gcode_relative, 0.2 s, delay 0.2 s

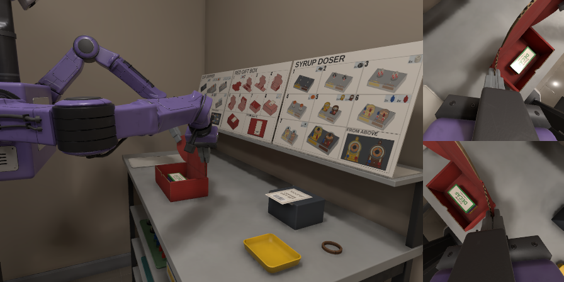R 609 -145 1017, 30 48 -83, 85 -52 1, 6. L 596 145 1031, 36 -46 -81, -80 -61 0, 2. Base. Camera 313 -921 1225, 37 91 -18, 93 -38 2

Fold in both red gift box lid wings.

T1 G91 G1 X-7.1 Y5.5 Z-1.5 A0.7 B-1.3 C-7.8 S0.0
T2 G91 G1 X-6.1 Y-5.5 Z-0.6 A-0.7 B-1.1 C8.0 S0.4
